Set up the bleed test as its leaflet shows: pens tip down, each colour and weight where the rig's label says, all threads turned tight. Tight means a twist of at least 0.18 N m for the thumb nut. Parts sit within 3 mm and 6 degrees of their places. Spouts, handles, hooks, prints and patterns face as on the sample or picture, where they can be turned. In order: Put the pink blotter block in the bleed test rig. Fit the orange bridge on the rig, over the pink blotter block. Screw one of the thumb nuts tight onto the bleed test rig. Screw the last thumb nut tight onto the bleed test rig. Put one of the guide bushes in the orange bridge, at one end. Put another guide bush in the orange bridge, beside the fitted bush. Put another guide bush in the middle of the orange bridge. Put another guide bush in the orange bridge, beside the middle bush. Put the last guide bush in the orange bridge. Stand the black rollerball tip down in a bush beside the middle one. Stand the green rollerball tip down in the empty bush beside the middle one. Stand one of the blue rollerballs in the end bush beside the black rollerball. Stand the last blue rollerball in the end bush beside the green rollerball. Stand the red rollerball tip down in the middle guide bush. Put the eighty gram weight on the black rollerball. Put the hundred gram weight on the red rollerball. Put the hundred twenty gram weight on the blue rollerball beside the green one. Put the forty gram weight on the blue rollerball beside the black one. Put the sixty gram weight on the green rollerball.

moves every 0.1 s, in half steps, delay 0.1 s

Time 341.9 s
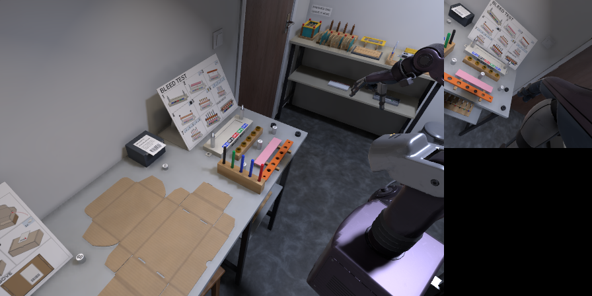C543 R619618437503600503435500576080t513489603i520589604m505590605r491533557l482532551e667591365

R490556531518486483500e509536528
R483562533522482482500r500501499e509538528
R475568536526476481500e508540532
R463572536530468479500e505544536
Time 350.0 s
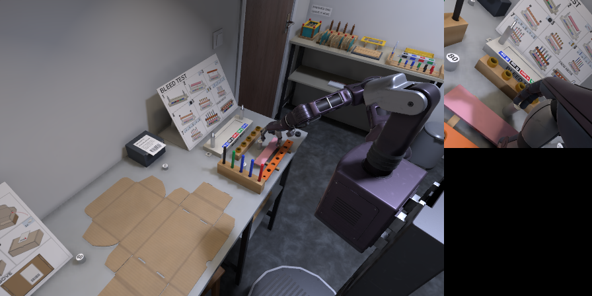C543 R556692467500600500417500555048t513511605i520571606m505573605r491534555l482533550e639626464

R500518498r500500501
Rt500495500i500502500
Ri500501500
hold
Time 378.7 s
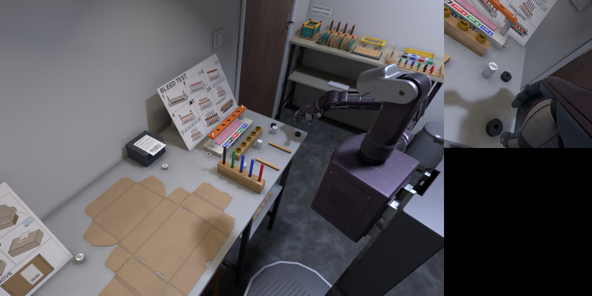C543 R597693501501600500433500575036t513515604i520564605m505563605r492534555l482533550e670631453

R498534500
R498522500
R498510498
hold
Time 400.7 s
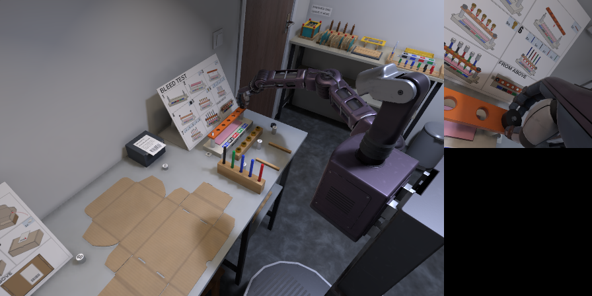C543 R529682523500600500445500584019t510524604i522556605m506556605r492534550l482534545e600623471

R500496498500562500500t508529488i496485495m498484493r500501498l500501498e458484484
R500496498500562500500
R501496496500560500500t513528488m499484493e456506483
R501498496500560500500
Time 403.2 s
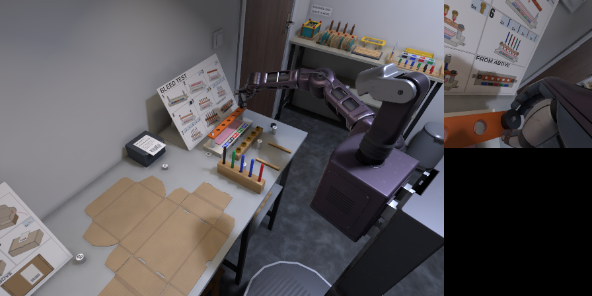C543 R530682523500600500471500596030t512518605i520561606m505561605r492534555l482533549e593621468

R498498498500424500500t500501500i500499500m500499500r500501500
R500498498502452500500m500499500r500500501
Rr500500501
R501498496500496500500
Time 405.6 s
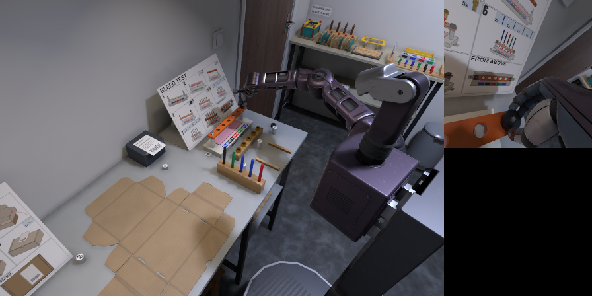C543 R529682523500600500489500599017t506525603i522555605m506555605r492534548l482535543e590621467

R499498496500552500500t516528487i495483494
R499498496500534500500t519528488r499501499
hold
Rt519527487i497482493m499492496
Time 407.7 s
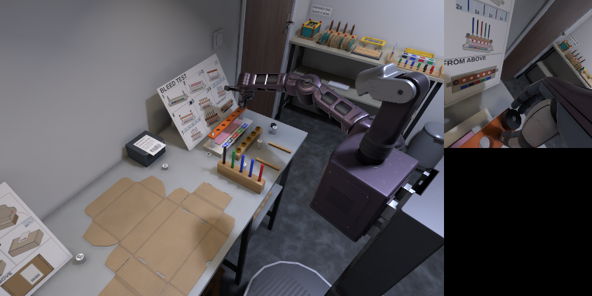C543 R529682523500600500523500597034t513516605i520562606m505563605r491534555l482533550e581624463

R503476496t500499500i500501500m500501500
R517472495500492500500
R534476492500482500500
R557494491500472500500
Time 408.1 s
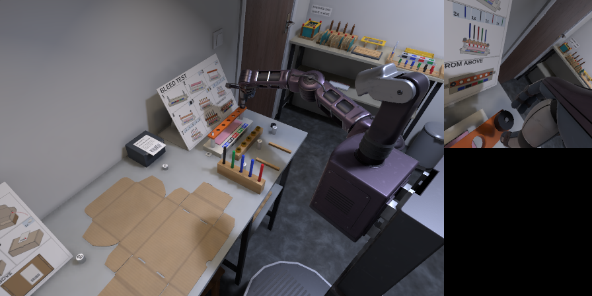C543 R531678523500600500520500598035t513516605i520563606m505563605r491534555l482533550e583621464

R570516487500466500500
R574530486500464500500e608498529
R572532483500462500500e612510521
R572532483500462500500
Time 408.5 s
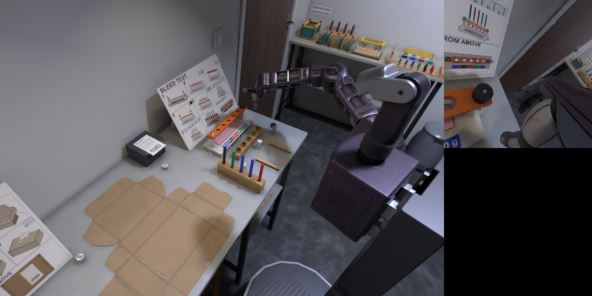C543 R545682521500600500496500600035t513515605i520563606m505564605r491534555l482533550e603617471

R572532483500462500500
R574534484498464500500e602528501
R574534486498464500500e599530495
R565540490500468500500e581530491
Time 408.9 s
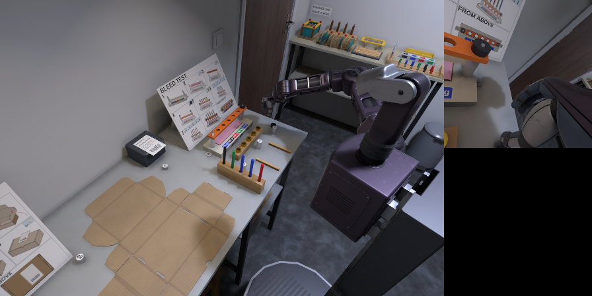C543 R560689518500600500470500596035t513515605i520563606m505564605r491534555l482533550e624620472

R551546489500474500500e559528491
R530544492500484500500e529522495
R513534494
R502518498500498500500
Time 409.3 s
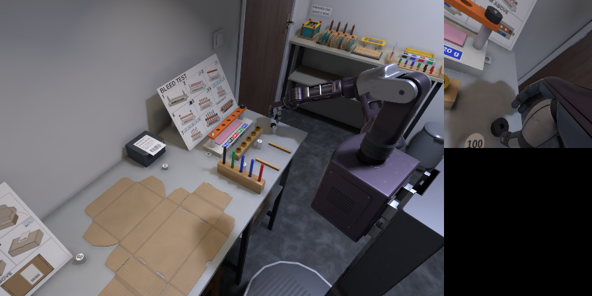C543 R569697517500600500455500590035t513515605i520563606m505564605r491534555l482533550e637626471

hold
hold
hold
R498512498
R498526500t500505500i500494500m500495500
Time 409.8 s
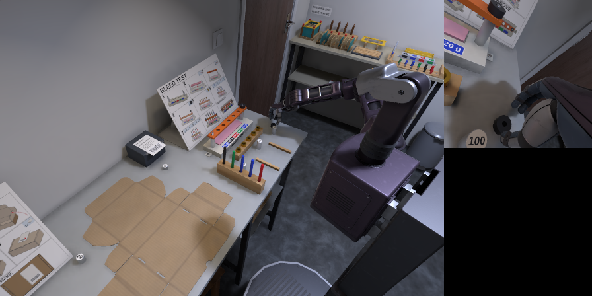C543 R569699517500600500455500589035t513515605i520563606m505564605r491534555l482533550e637627471

R498534500
R498530500t500505500i500494500
R498518498t500505500i500494500m500495500
Rt500505500i500494500m500495500
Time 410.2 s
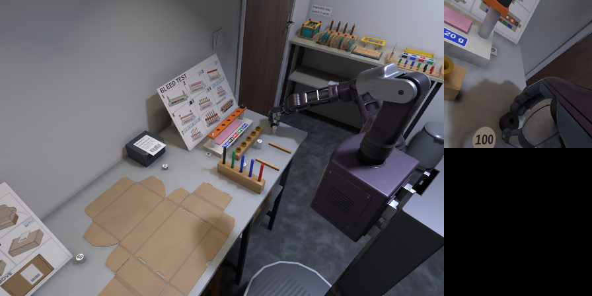C543 R569705517500600500455500589026t513520605i520558606m505559605r491534555l482533550e635629471

Rt500500499i500498500m500495500
Rt500505499i500497499m500499500
Rt501512497i499495498m500498498r500500498l500500498
Rt502518496i499493498m500496498
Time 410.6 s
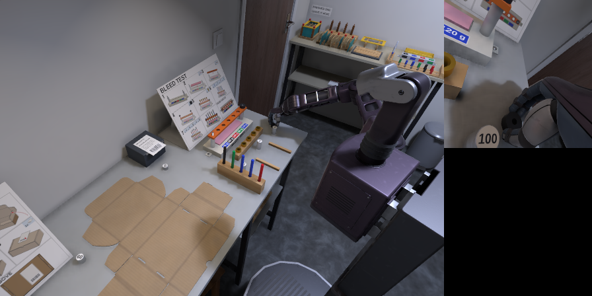C543 R569706517500600500455500589023t512520605i520555606m505556606r491534555l482533550e634630472

Ri499493498m499494498r500500497l501500498
Ri499492498m499493498l501500498
Ri499491497m499492497r500500498
Rr500500498l500500498
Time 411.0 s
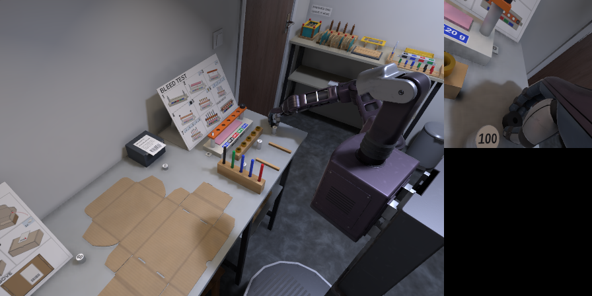C543 R569706517500600500455500589020t513523605i520555606m505557605r492534553l483533548e634630472

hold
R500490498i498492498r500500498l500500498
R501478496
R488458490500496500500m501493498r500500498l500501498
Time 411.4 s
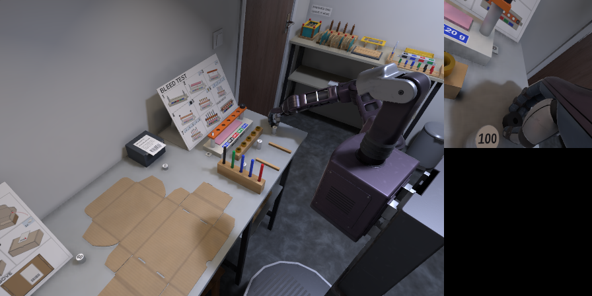C543 R569706517500600500455500589020t513522605i521554605m504556605r492534551l482533546e635630472

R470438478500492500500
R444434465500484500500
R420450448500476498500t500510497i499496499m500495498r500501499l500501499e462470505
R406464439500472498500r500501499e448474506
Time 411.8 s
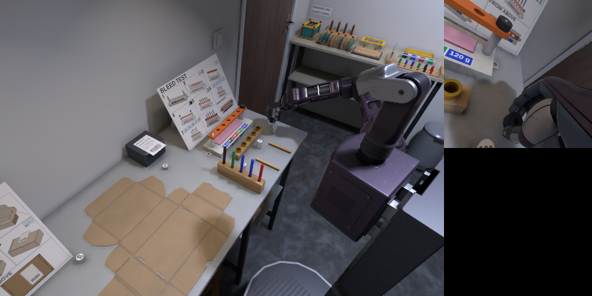C543 R564695514500600500450500587019t513523605i520553605m505557605r492534549l482534544e634625471

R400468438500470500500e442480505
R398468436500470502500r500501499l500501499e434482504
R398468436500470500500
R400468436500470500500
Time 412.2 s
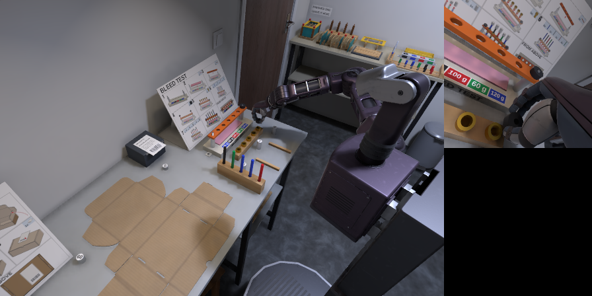C543 R544688502500600500434500575020t513522604i520553605m505557605r492535548l482535543e622621473

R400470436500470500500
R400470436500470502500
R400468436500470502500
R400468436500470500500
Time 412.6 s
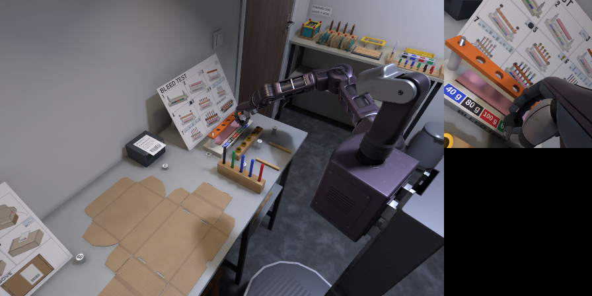C543 R524682489500600500419500559020t513522604i520553605m505557605r492535547l482535542e607618471

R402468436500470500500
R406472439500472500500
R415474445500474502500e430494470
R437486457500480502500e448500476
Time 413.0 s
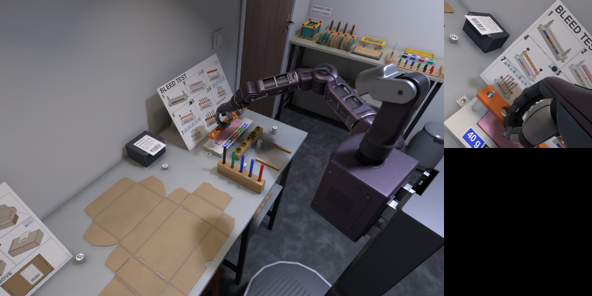C543 R504676477501600500409501541020t513522604i520553605m505557605r492535547l482535542e591617467

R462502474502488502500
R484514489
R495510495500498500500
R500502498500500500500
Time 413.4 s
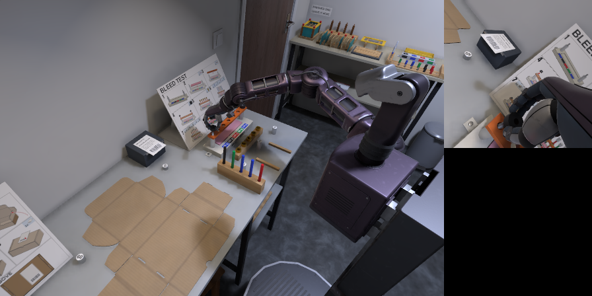C543 R494676471500600500405500532020t513522604i520553605m505557605r492535547l482535542e583618463

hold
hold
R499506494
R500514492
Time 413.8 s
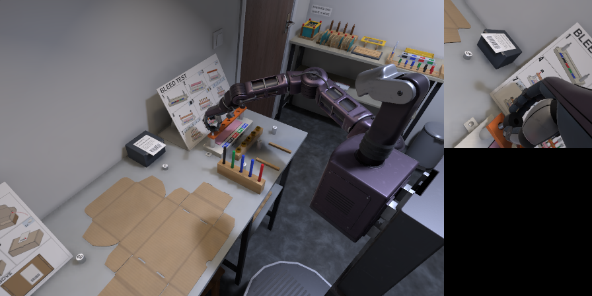C543 R494676471500600500405500532020t513522604i520553605m505557605r492535547l482535542e582618463

R500516492
R499512496
R499508496
hold
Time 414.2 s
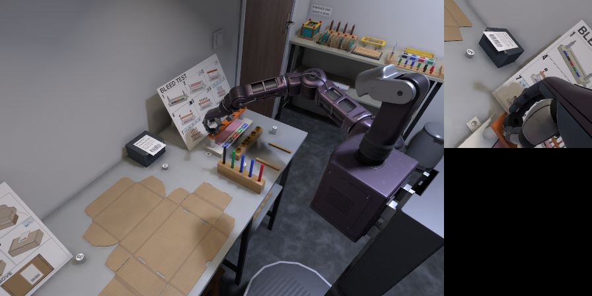C543 R494679470500600500405500532020t513522604i520553605m505557605r492535547l482535542e582619463

hold
R500498498
hold
R500500498
R500504498
R500506498
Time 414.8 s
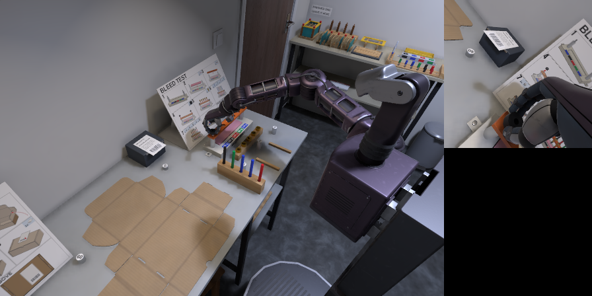C543 R494680470500600500405500532020t513522604i520553605m505557605r492535547l482535542e582619463

R500506498
R500504498500518500500
R500502498500552500500
R500500498500580498500
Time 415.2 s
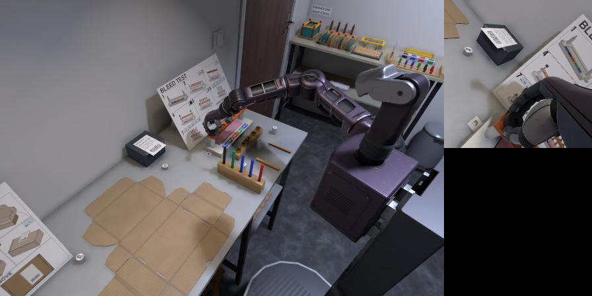C543 R494681470500600499408500540020t513523604i520554606m505557605r492535547l482535542e581620463

R500500498500590498500t500511497i499494498m500493497r499501500
R500500498500594500500t501512497i499493498m500492497
R503500496502594500500t501514496m500491497
R503500496502574500500t501507498i499496499m500495499
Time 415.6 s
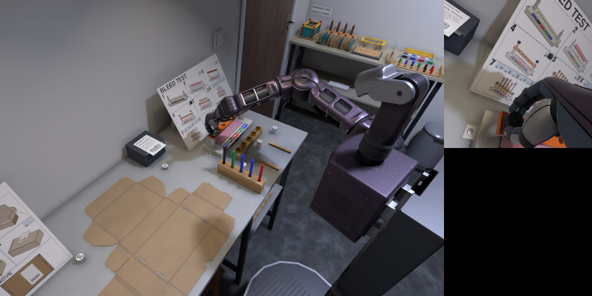C543 R494681470500600500449500586020t512523604i520553605m506557605r491536547l482535542e573616457

R503498494500538500500t500499500i499500500m499500500r501499500
R499500494t500497500i500502500m500502500
R491502494t500497500i500502500m500502500
R482504486
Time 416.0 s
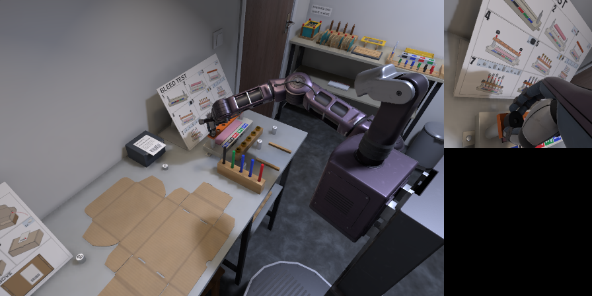C543 R494681470499600500472500596023t512522604i520555606m505560605r492535547l482535542e567617452

R477502473500500498500
R494502477500498498500
R524500490500496500500
R551498510500494500500
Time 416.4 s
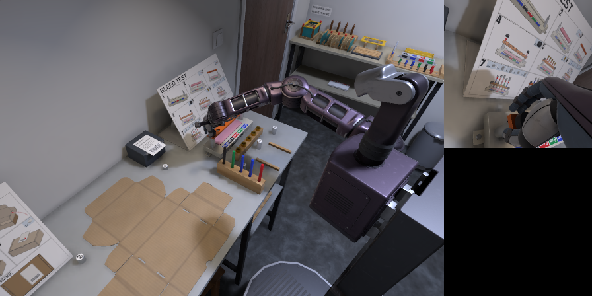C543 R491682467500600500471500596027t512520604i520556606m506564606r492535547l482535542e563618449

R564500518500494500500m498494498
R552500524498492500500m498490497
R524500535498492500500i497490498m499494498
R486498530500492500500i497491498m500497500
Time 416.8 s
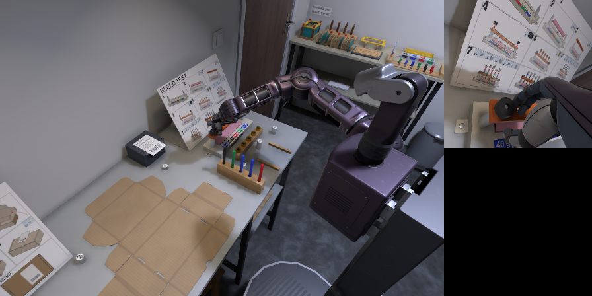C543 R500682472500600500466500594027t512520604i521560606m505559604r492535547l482535542e572615456

R456500508500494498500i499501499m500500501r500499501l500500502
R444500483500494500500i500503500r500499505l500499503
R442500473500492500500m500501501l501498505
R458498465502492502500t508504501
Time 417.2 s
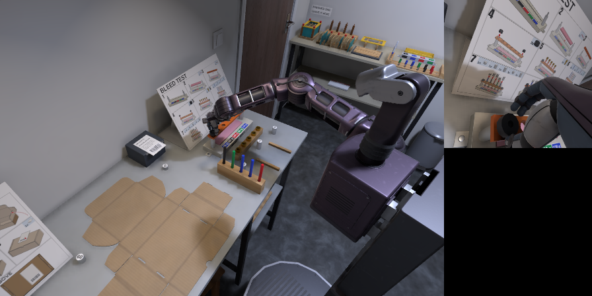C543 R493682473500600499462501592032t506514604i520558605m505559605r492534550l481535545e569618454

R488500459502492500500t508508500
R521500465500492500500t502503500r500500502l500500501
R544498492500494500500t500501500l500500501
R554498514500494500500t499499500l500500501
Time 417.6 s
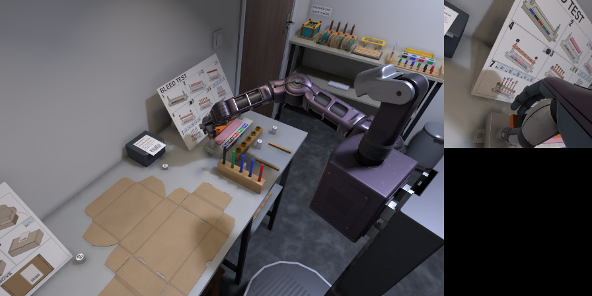C543 R491682466500600500456500590027t514520604i520559605m506562606r492534553l482533548e566618452

R560500528500494500500t499499500r499500502l500500501
R547500531498494500500m498489498l500500501
R515500538500494500500i498492499r500500501
R481498527500492500500i499493500m500499500
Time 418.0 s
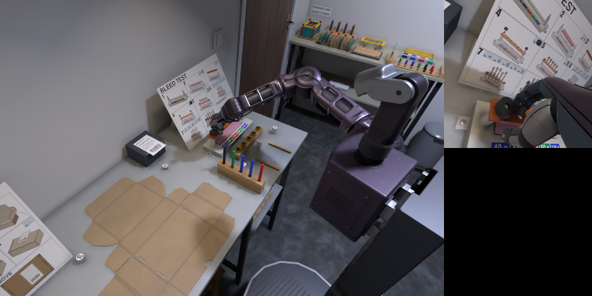C543 R500682473500600500452500588028t513520604i520561605m505559605r491534555l482533549e576615458

R455500500500492498500i500499500l500500501
R447500478500492498500
R448500465500494500500m500501500
R463498460500494502500t507505500
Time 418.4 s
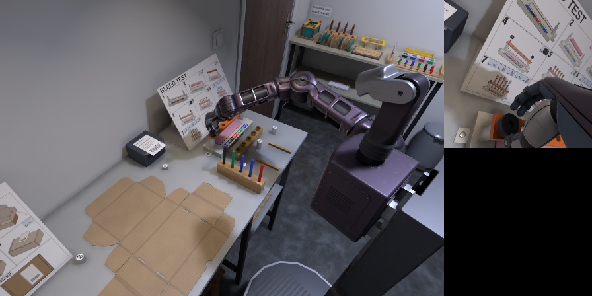C543 R493682473501600500447501585032t507513604i520559605m505558605r492534555l482533550e571618456

R492500456502494502500t507508500
R526500468502492500500t502503500
R545498497500492500500
R550498524500492500500t499499500
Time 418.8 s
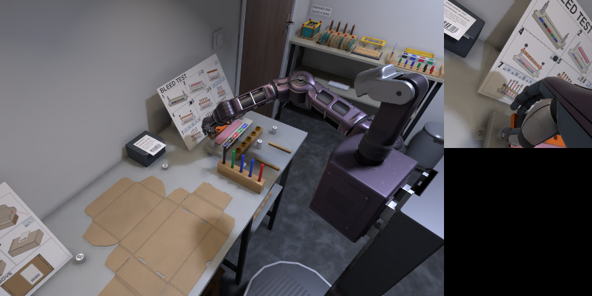C543 R492682466500600500443500582027t514520605i520559605m506562606r492534555l482533550e570617454

R556500539500494500500
R541500540500494500500m498489498e536492523
R511500541500494500500i497492499m499492498
R475498524500494498500i498493499m500498499
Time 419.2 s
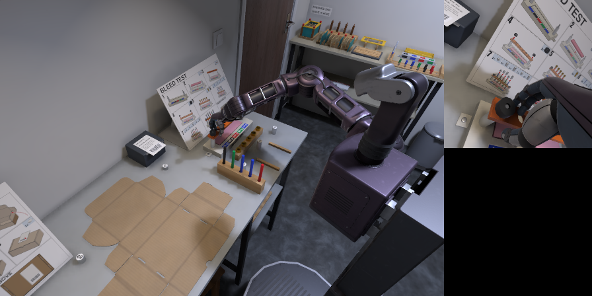C543 R500682473499600500438499579028t513519605i521561605m505559605r492534555l482533550e579615460

R456502494500494498500i500498500m500501500
R449500468500492500500i500500501
R453498458500492500500
R470498456500492502500t506505500i500501500
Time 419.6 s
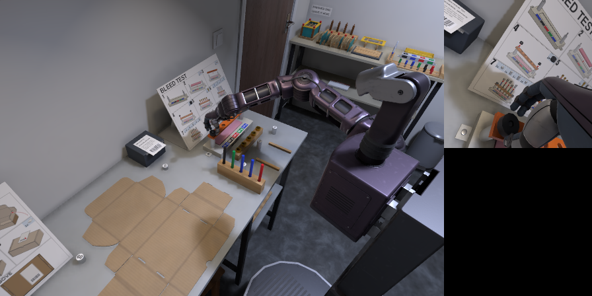C543 R493682472500600500435500576033t507513605i520558606m505559605r492534555l482533550e574617458

R500500455500494500500t506508499
R530500473500492500500t501503499
R544498504500492500500
R545498531500492500500t499499500
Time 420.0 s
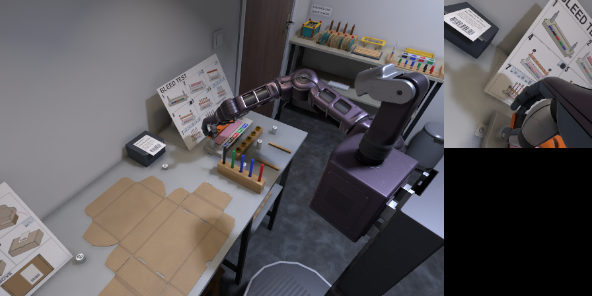C543 R493682465500600500430500572027t514520604i520559605m506561606r492534555l482533550e573616457

R550500546500494500500m499495499
R534500545500494500500m498490498
R504500542500494500500i498492499m499493498
R472500519500494500500i499493499m500499499
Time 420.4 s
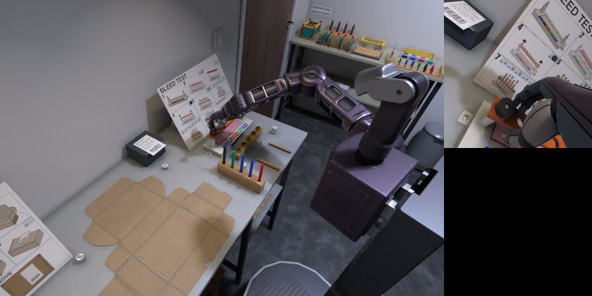C543 R500682474500600500427500568028t513520604i520562606m505559605r492534555l482533550e581616462

R456502487500494498500i500498500m500501501
R455500461500494498500i500501500
R460498452502492500500
R475498448500492502500t507505501i500501500
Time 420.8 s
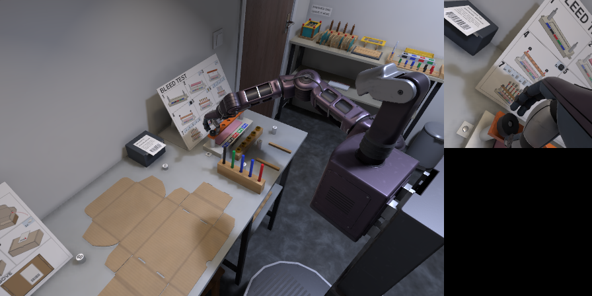C543 R493682472501600500424501565033t507514604i520559605m505559606r492534555l482533550e576618459

R505500454500492502500t506508500
R533500478500494500500t502503500
R544498513500494500500t500501500
R540498536500492500500t499499500e539492522
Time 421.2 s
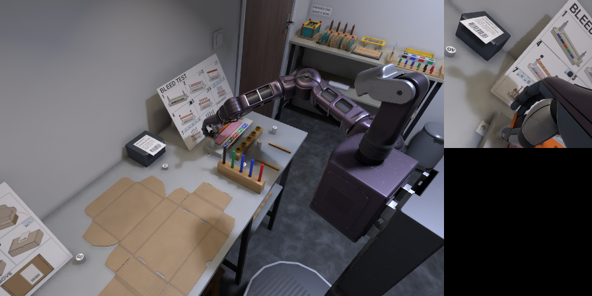C543 R494682465500600500420500560027t514520605i520559605m505561606r492534555l482533550e576617459

R541500553500494500500m499495498
R527500550500494500500m499490497
R498500542500494498500i498493500m500493498
R468500516500492498500i499493499m500499500
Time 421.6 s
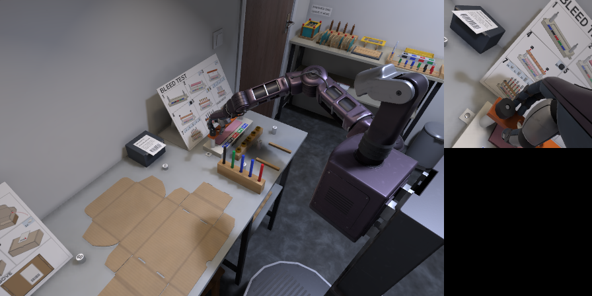C543 R499682475500600500417500556028t513520605i520562606m505559605r492534555l482533550e583616463

R457500480500492500500i500498500
R462500454502494500500
R468498445502494500500i500501500
R484498446500492500500t507505500
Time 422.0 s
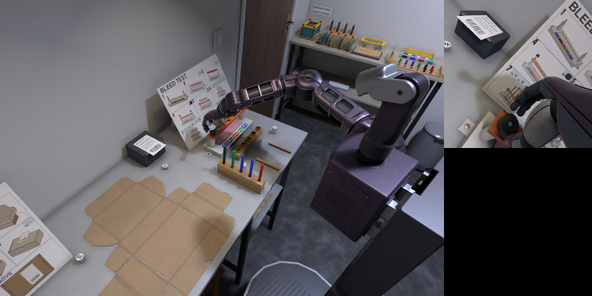C543 R492682472500600500415500552032t506514604i520558605m505559605r492534555l482533550e578619460

R511500455500492500500t507508500
R536500482t502503500
R541498518500498502500
R535498541t499499500
